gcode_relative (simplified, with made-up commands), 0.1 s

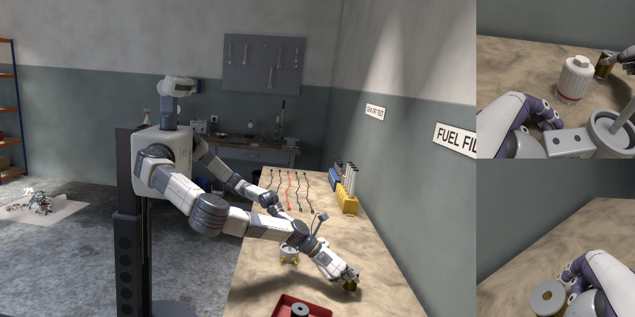R 788 -290 935, 69 35 -63, 45 -89 0, 25, tips 15 18 124, 15 73 125, 7 43 67, -9 40 59, -21 40 54. L 596 -81 900, 0 -76 -64, -100 0 0, 42, tips 15 -18 124, 24 -75 126, 6 -75 125, -10 -40 66, -22 -39 60. Base. Camera 515 -1205 1531, -13 96 -26, 99 15 7

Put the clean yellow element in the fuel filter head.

T1 G91 G1 X0.1 Y0.2 Z5.8 A0.0 B0.0 C0.5 S10.1
T2 G91 G1 X0.0 Y0.0 Z0.0 A0.0 B0.0 C0.0 S41.4
